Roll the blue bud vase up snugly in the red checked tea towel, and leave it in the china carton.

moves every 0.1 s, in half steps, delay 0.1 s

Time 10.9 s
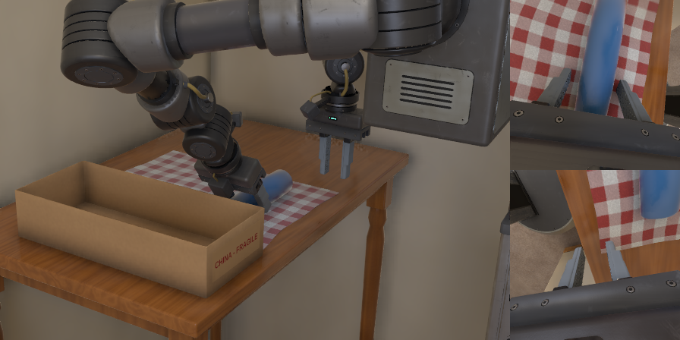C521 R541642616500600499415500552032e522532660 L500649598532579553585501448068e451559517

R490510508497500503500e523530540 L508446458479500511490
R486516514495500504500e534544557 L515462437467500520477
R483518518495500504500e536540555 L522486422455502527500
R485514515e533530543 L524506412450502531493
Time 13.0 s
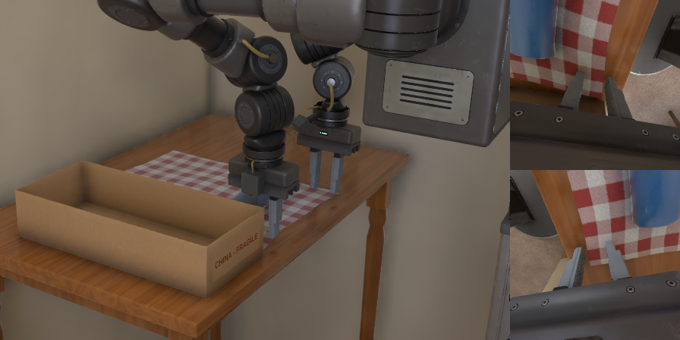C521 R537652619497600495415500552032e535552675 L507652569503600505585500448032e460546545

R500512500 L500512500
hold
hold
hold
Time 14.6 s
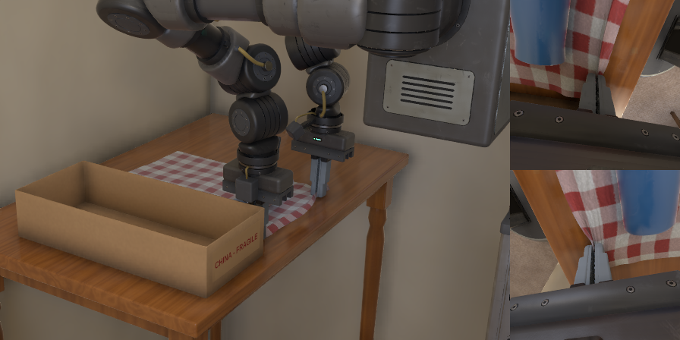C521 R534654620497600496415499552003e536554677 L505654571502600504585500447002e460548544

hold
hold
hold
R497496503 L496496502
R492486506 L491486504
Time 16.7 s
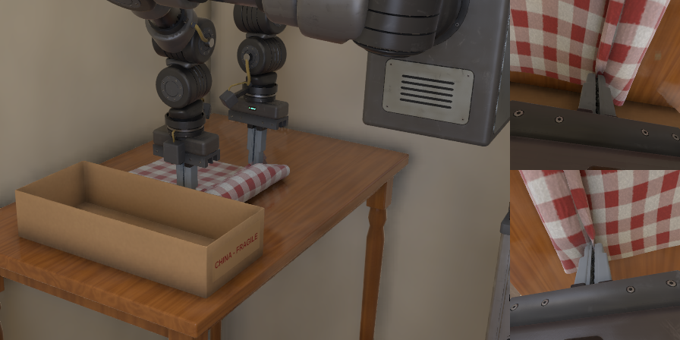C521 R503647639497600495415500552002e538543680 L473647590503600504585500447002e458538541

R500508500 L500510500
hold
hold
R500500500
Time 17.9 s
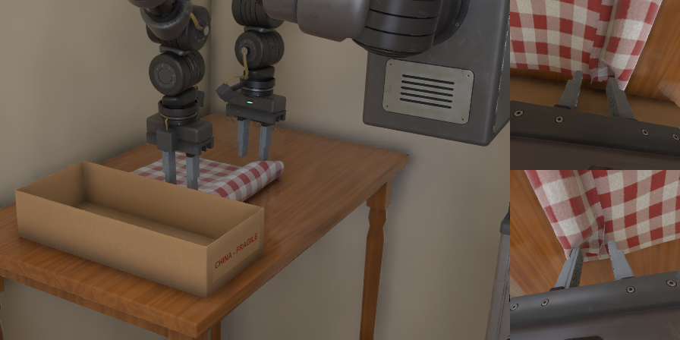C521 R502642639497600495418500557043e538539680 L470639590503600505585500447037e457532538

R504490442501572497500e469502467 L425418464508498494500e487466447
R504496436501580497512 L421418461510498492507e485442415
R506500435502582499500 L421416461510500494500e491444420
R507498434500582500513 L423414460510500494507e494448422
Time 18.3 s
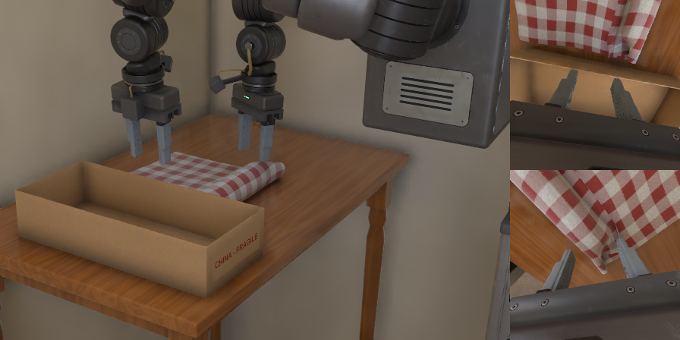C521 R502638629497600498451500587068e533539675 L456622584507599511585500448051e453521523

R508500436500582500500 L426422463508500494500e497462436
R506498437500582500513 L430428466508500494500e501464445
R506502437501582502500 L444444474507500495500
R504504438501578502506e463510442 L465462482505500496500
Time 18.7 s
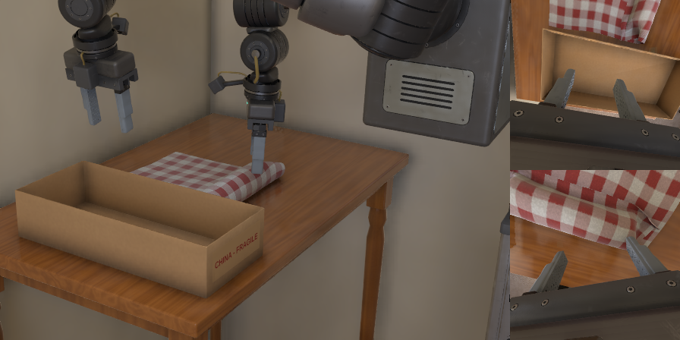C521 R504638618496600500498500600088e526542666 L443608577510598517585500448058e452512509

R503516449501566502500e469514446 L484480492
R501526465501548502500e478520462 L493492499501500502503
R501532482500528500500
R498528496500512500500 L503502501500500500500
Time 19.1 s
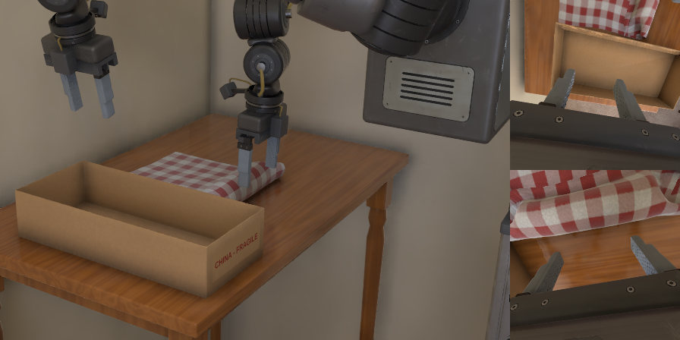C521 R504641606495600503548500588100e520545656 L436601574512597520585500447058e453509506

R496512502 L501496502
hold
hold
hold
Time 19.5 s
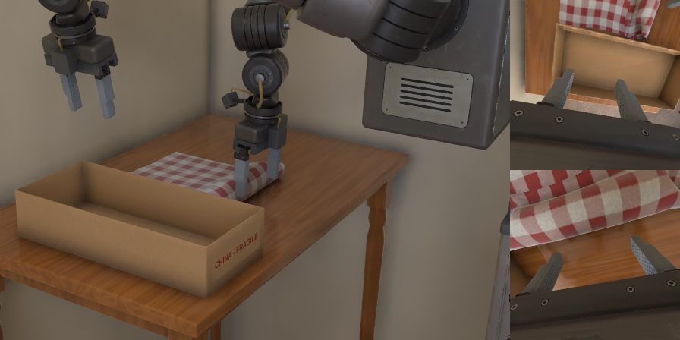C521 R504644605495600503553500585100e520548655 L436601574512597520585500447061e453510506

hold
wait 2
R497530503500498500500
R490556508
R480542515500498500500
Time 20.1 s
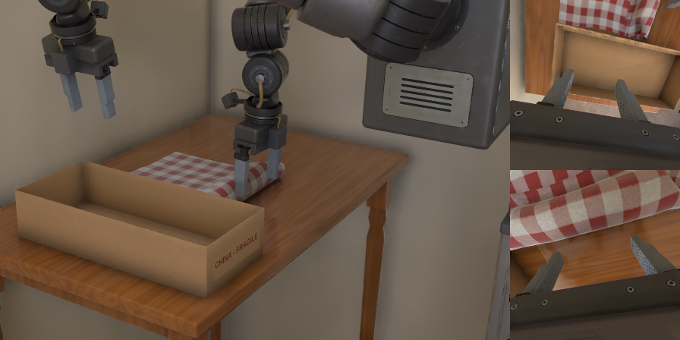C521 R504644605495600503552500585100e520549655 L436601574512597520585500447061e453510506

R467502520
R463472522
R465466521
R462468522
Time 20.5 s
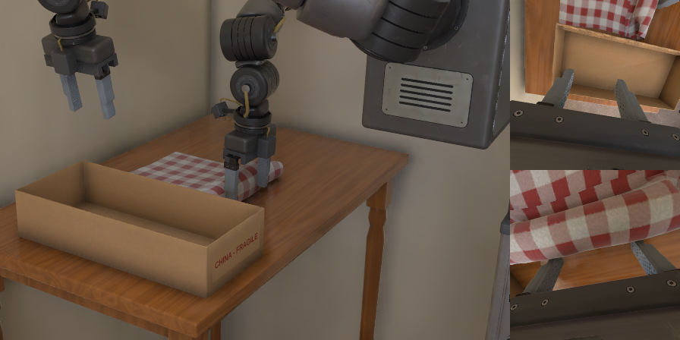C521 R498649609495600503551500586100e520551656 L436601574512597520585500447061e453510506

R461474525
R455480527
R455486527
R453492528
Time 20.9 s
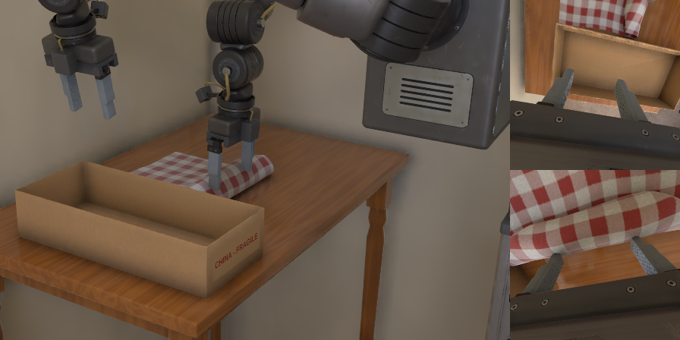C521 R491644613495600503551500586100e521546657 L436601574512597520585500447061e453510506

R451498529e498492494
R451502529e494494490
R453502528e494498490
R453504528e495500489
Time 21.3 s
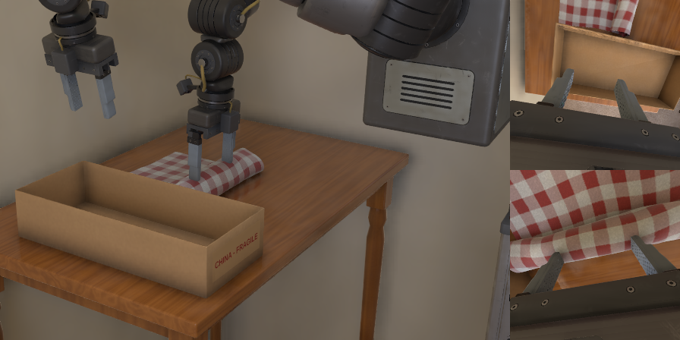C521 R481642619496600503551499586100e520544656 L436601574512597520585500447061e453510506

R456502525
R479494511500500506500
R510488494505500513500
R555490471510500520500
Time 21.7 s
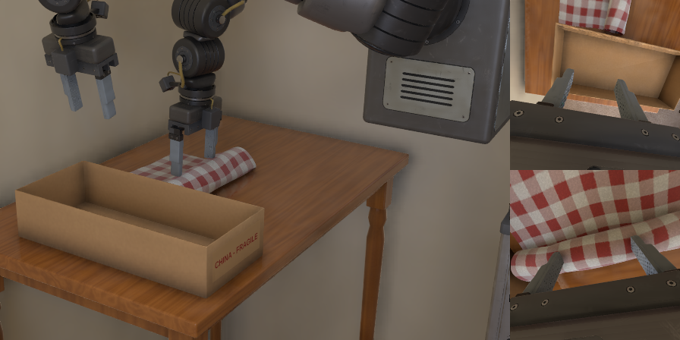C521 R473642623495600504551500586100e519544654 L436601574512597520585500447061e453510506

R583508455514500524500
R563546465513500521500
R521572487508500514500
R484552509
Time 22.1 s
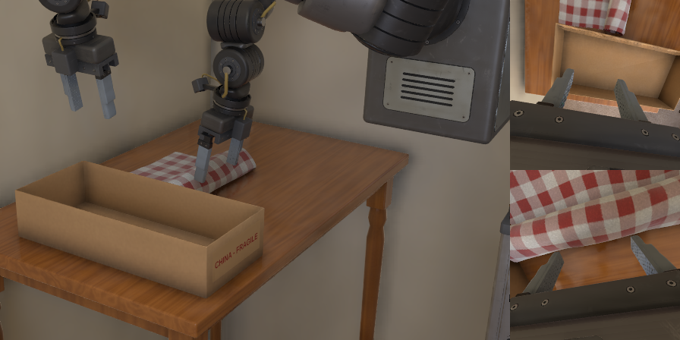C521 R485644617480597512551500586100e520546656 L437601574512597520585500447061e453510506

R469508519501500502500
R463474522
R465468521
R462470522e499474503
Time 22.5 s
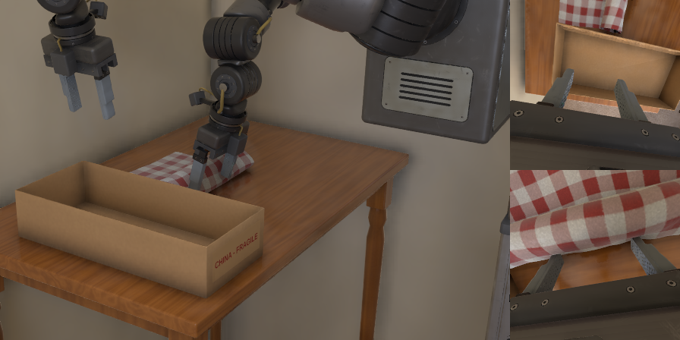C521 R481649620478597513551500586100e520550656 L436601574512597520585500447061e453509506

R459476526e498478501
R455484527e497482497
R455490527
R453490528
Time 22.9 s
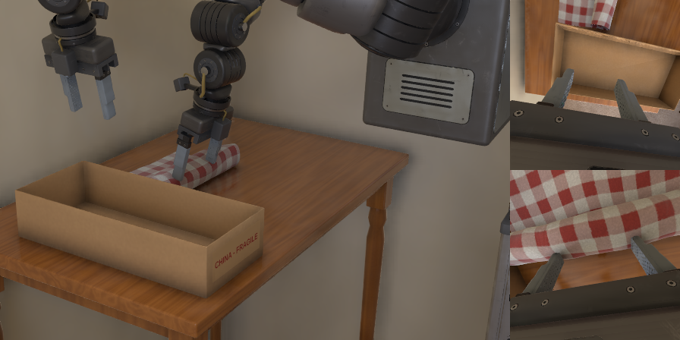C521 R473644624478597513551500586100e520545656 L436601574512597520585500447061e453510506

R453494528
R453496528
R452498526
R453502528
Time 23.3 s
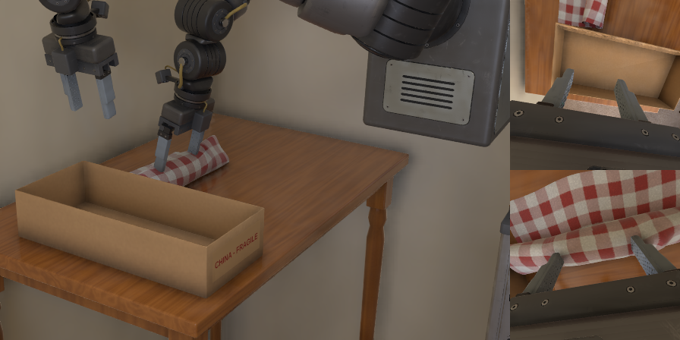C521 R463642630478597513551500586100e519544654 L436601574512597520585500447061e453510506

R458504524501500502500
R481496512503500507500
R510488494505500513500
R554490469510500520500
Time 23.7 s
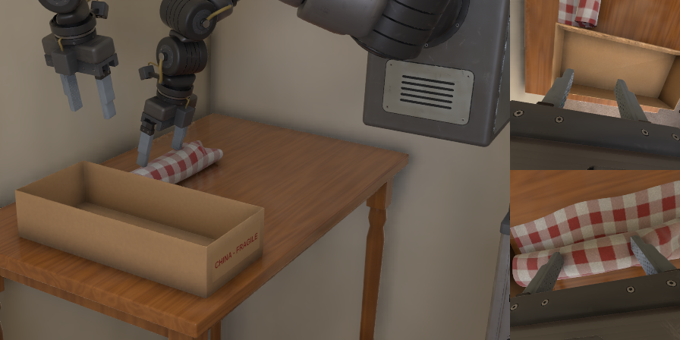C521 R456642634477596515551499586100e518545651 L436601574512597520585500447061e453510506

R584508452514500523500
R567546464510498520500e505528507
R524572486508500514500e499552492
R486552508e497538488
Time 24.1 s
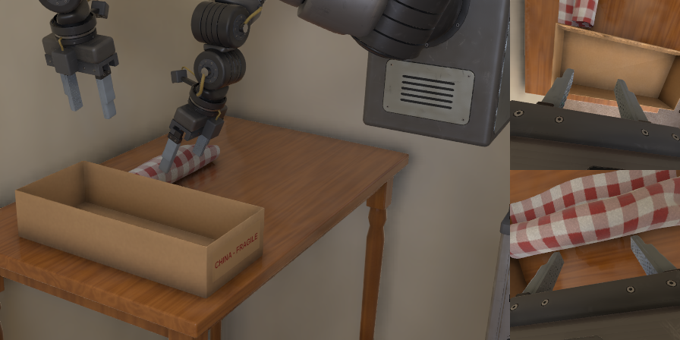C521 R468644628464591521551500586100e520546656 L437601574512597520585500447061e453510506

R470512517
R462476524
R463470522
R462474522
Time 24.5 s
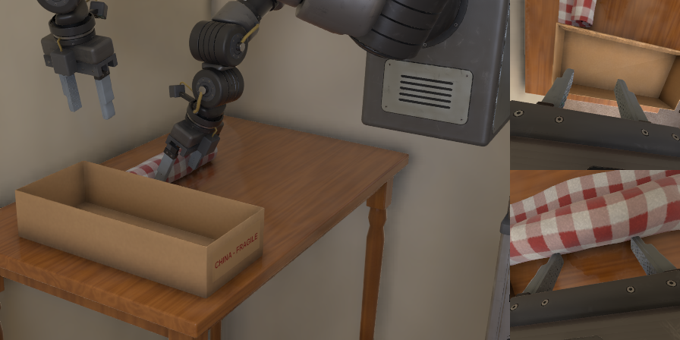C521 R463649630462590523552500586100e519550654 L436601574512597520585500447061e453510506

R458480524
R457484527
R457486527
R457486527
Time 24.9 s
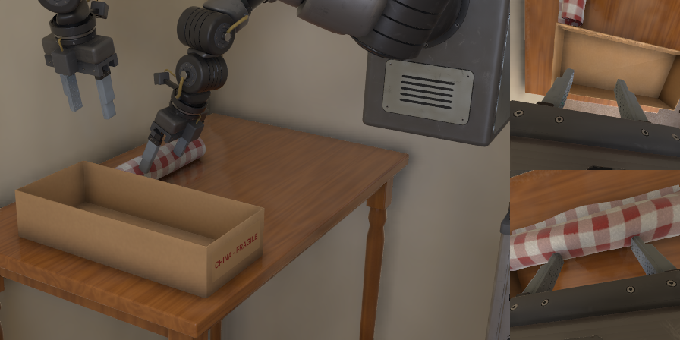C521 R455644635462590523552500586100e519548654 L436601574512597520585500447061e453510506

R459488526
R456492525
R454496525
R455500527
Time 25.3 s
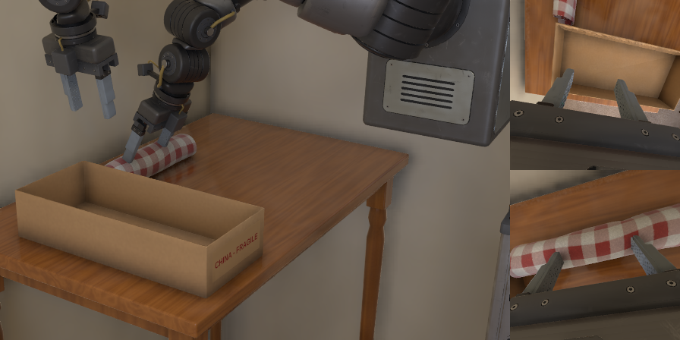C521 R447642640462590523552500586100e518547651 L436601574512597520585500447061e453510506

R459502526
R474492515
R492480506
R500480500
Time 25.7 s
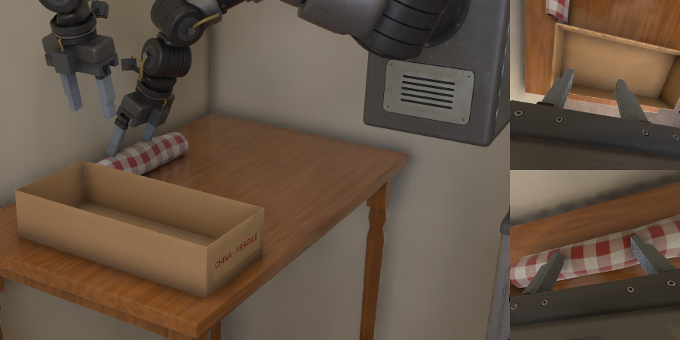C521 R439641645462590523552499586100e516549647 L436601574512597520585500447061e453510506

hold
hold
hold
R500500500
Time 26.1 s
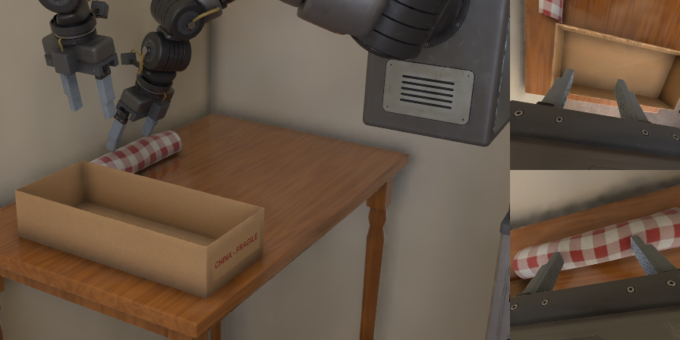C521 R439638645462589523551500586100e516547648 L436601574512597520585500447061e453510506

hold
hold
hold
hold
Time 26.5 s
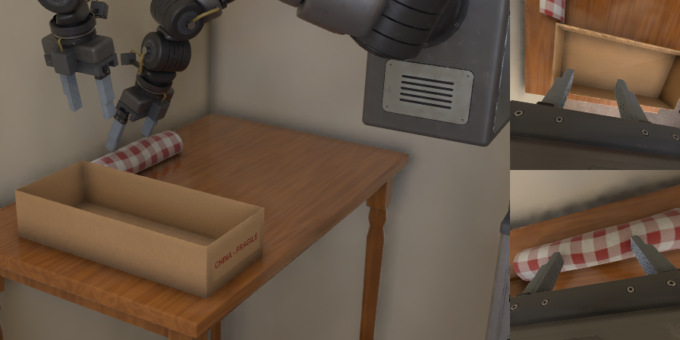C521 R439638645462590523552500586100e516547648 L436601574512597520585500447061e453510506

hold
hold
hold
hold
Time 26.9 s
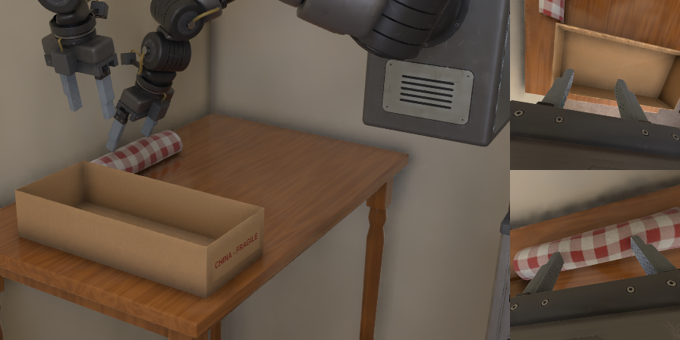C521 R439638645462590523552500586100e516547648 L436601574512597520585500447061e453510506

hold
R500490500500498500500
R500482500500494500500
R500474500502482495500
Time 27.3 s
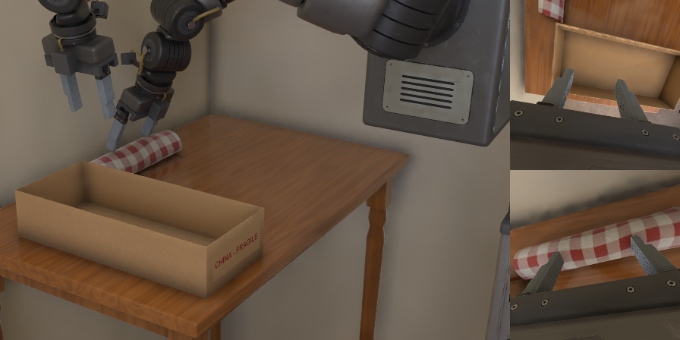C521 R439638645462590523551500586100e516547648 L436601574512597520585500447061e453510506

R501474502505468491496
R498482501507450486500e499468503
R498496501508434484493
R498502501508424484500
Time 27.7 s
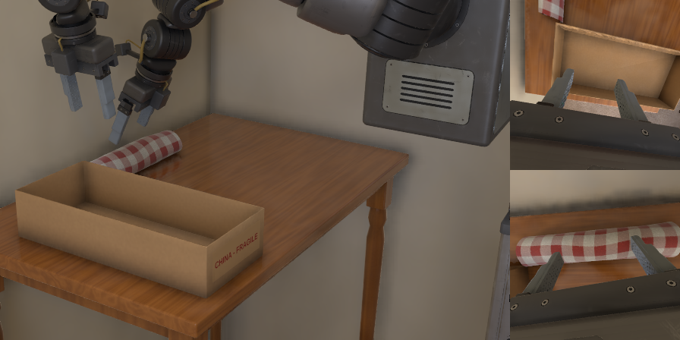C521 R439633645462591518533495594097e517541650 L436601574512597520585500447061e453510506

R498504501507422486500e505498511 Le499500498
R499504503507422491500e507510517
R498504501506420493495e504518516
R496502502507420495500
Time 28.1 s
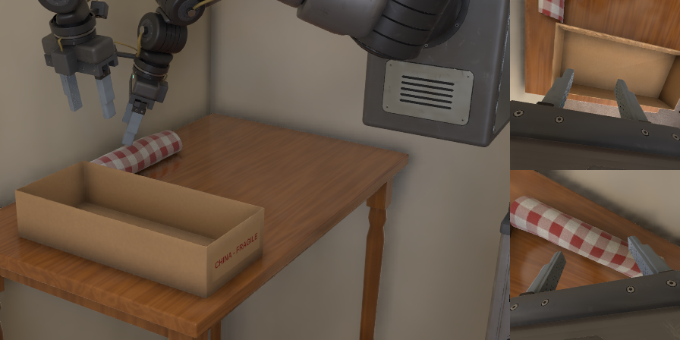C521 R439634645466594504480488597093e517540651 L436601574512597520585500447061e453510506

R496502502506420498500e500512500
R498504501505424502500e502518506
R500504500503430503497
R498502501503444503500
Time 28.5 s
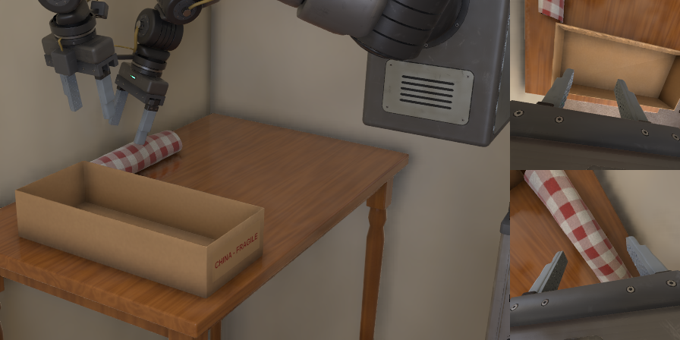C521 R438634645469595490433486572088e518543652 L436601574512597520585500447061e453510506

R498500501502462504500
R499500498502482504500e503510503
hold
hold
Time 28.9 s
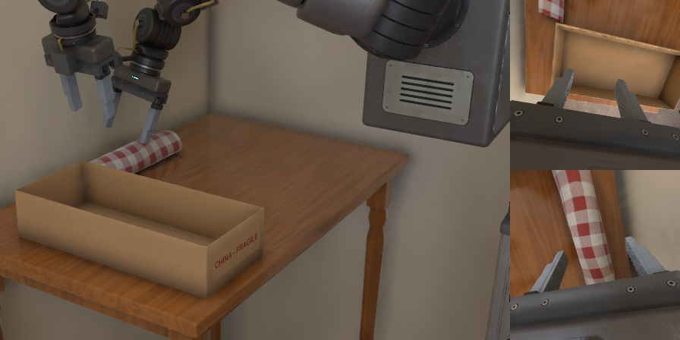C521 R438635645471594483415483550085e518545651 L436601574512597520585500447061e453510506

R501500502
hold
R500506500
R500518500
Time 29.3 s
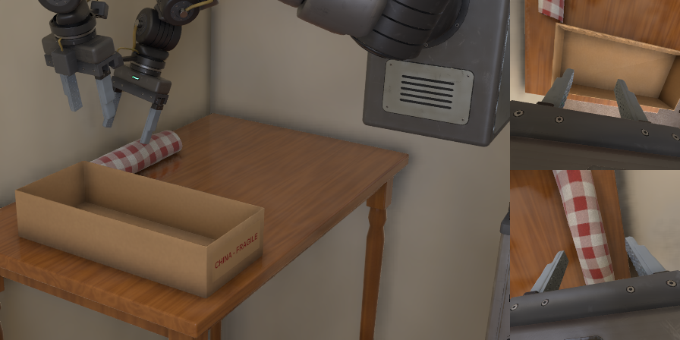C521 R438635645471594483415483550085e518545652 L436601574512597520585500447061e453510506

R502538499
R502558499500498500500
R501566497500498500490
R500560500
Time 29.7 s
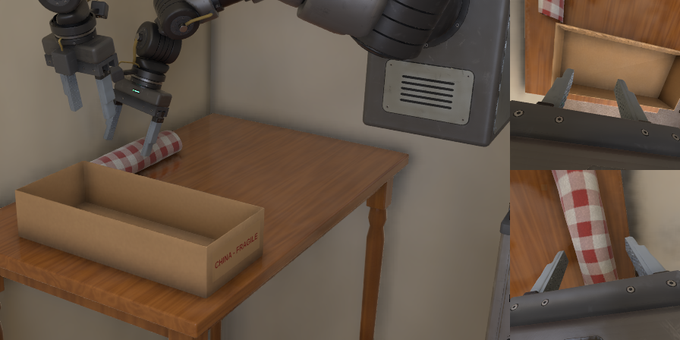C521 R438642645471594483415483550085e517551649 L436601574512597520585500447061e453510506

R500540500500500500472
R502524499
hold
R500502500
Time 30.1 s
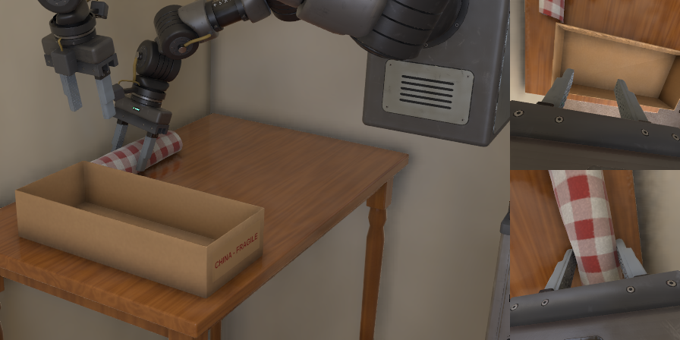C521 R438651645471594483414483549057e517559645 L436601574512597520585500447061e453510506

hold
R500500500500500500490
R500500500500500500490
R500500500500500500490
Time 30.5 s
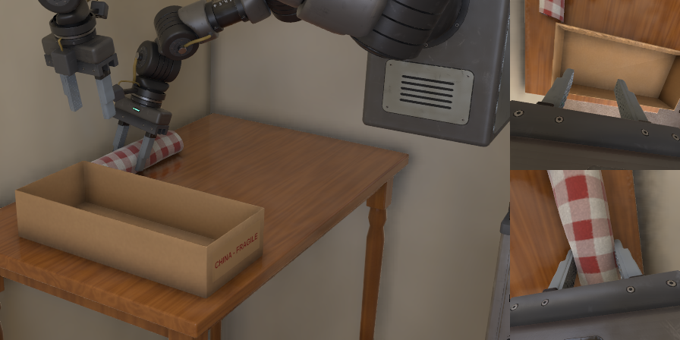C521 R438651645471594483415483549050e517559645 L436601574512597520585500447061e453510506

R500500500500500500490
R502500499500500500490
hold
hold
R500500500
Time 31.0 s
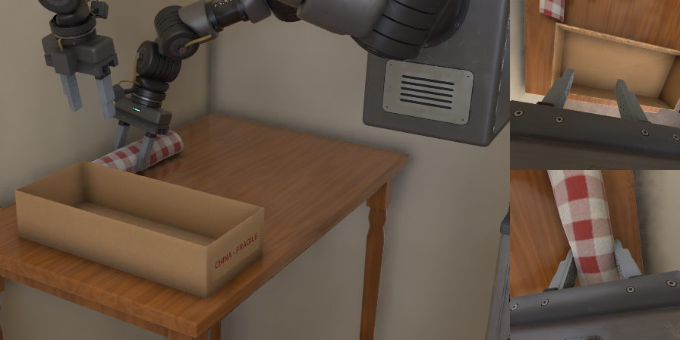C521 R438651645471594483415483549050e517559645 L436601574512597520585500447061e453510506

hold
hold
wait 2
R505488496497506499500
R509472490497514497500
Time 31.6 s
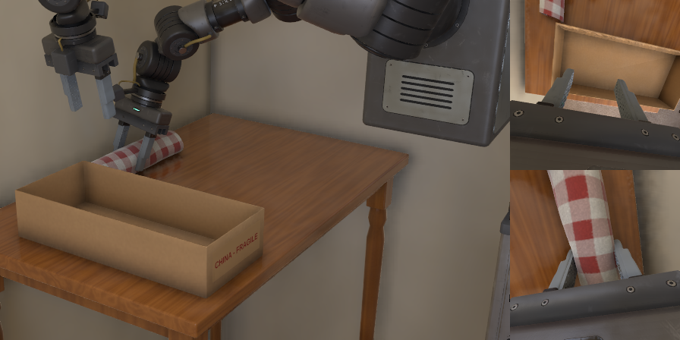C521 R438651645471594483415483549050e517559645 L436601574512597520585500447061e453510506

R513446479495524498500
R519426468492534497500
R525414451488544496500
R527420435485554495500
